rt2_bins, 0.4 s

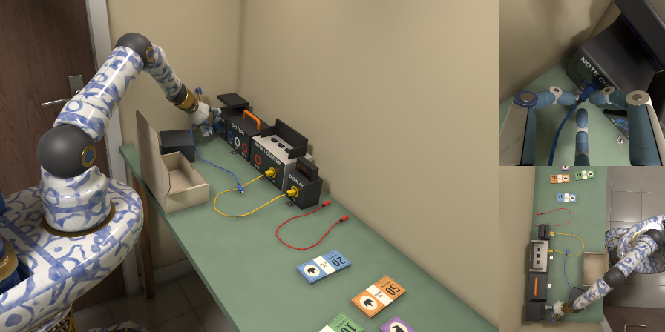R 757 204 51, 69 -4 -72, -3 -100 3, 23, tips 0 -19 132, 17 10 133, -16 9 132. Base. Camera -314 -730 745, 70 49 -52, 60 -80 6

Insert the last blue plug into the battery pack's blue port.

0 103 112 154 123 133 91 206 128 128 128 124 126 127 128 128 128 128 128 128
